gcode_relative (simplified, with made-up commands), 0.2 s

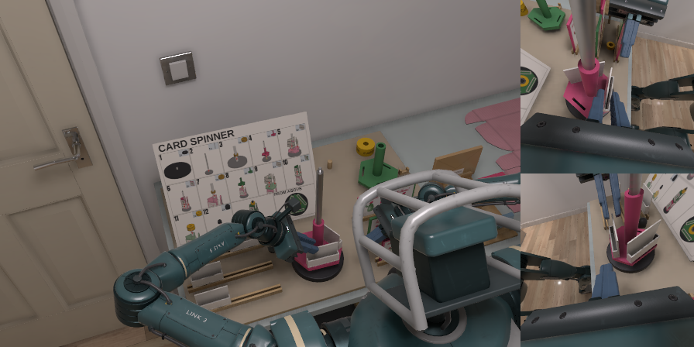R 379 -65 117, 0 79 -61, 100 0 1, 0. L 409 59 136, -1 -71 -70, -100 4 -1, 13. Base. Camera -299 335 1202, 67 -15 -73, -29 -96 -6

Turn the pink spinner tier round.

T1 G91 G1 X-2.1 Y6.1 Z-2.6 A-1.5 B0.5 C-1.5 S0.5
T2 G91 G1 X14.2 Y38.8 Z6.9
